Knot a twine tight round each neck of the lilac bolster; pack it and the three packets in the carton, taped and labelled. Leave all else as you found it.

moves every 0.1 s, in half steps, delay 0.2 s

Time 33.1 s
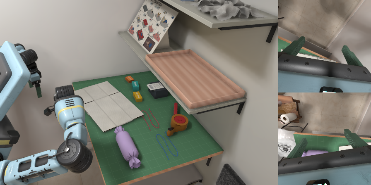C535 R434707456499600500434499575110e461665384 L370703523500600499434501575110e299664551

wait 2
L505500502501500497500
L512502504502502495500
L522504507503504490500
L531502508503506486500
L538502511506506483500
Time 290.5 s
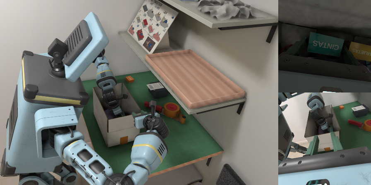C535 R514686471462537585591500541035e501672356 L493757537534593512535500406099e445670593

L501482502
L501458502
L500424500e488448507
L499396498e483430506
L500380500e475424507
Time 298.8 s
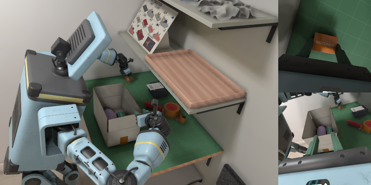C535 R516686474462537585591501541035e503671359 L499757662530593520554500416062e423680610

L473412455500506500500
L464432432498510501500
L459442417498514501500e417464512
L455442406498516501500
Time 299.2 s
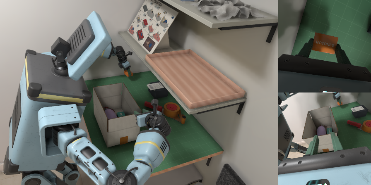C535 R516686474462537585591500541035e503671359 L496740656531593519552500415062e411669614

L450442399498516501500
L451440397500516500500
L457440396500514500500
L465438394498510501500
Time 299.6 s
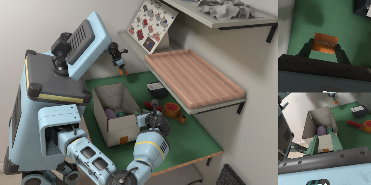C535 R516686474462537585591500541035e503672359 L486727637533593516543500410062e392663616

L475438392498506501500
L485438390499504503500
L491438390e518472498
L493436389e528462496
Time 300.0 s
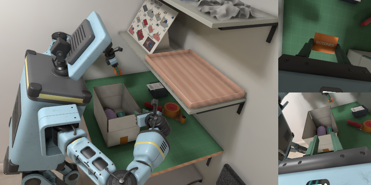C535 R516686474462537585591500541035e503672359 L478713614534593514536500407062e382663615

L497442388e543454495
L504454385
L518464382
L530484380e599444478
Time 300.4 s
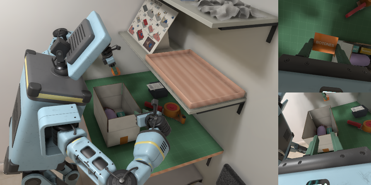C535 R516686474462537585591501541035e503671359 L477700590534593513535501406062e388655615

L538498379e612444467
L543502380e616450457
L544502382e617456446
L544502383e614462434
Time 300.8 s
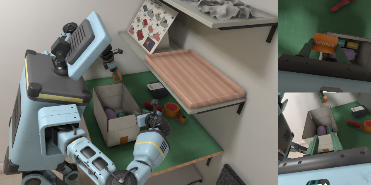C535 R516686474462537585591501541035e503671359 L483695564534593513535501406062e409643610

L544500382e608464424
L544504382e605476414
L544502382e596480407
L542506384e586488404
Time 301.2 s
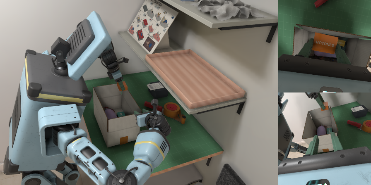C535 R516686474462537585591501541035e503671359 L493696538533593513535501406062e434634596

L534534408e571506420
L521580447e555532452
L509612479e545556477
L500624496e537562491
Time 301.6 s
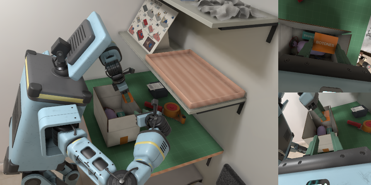C535 R516686474462537585591500541035e503671359 L501699513533593513535501406062e453632576

L498626501e531568493
L498626501e530574493
L500606500498500501500e524564489
L498578501e515548490
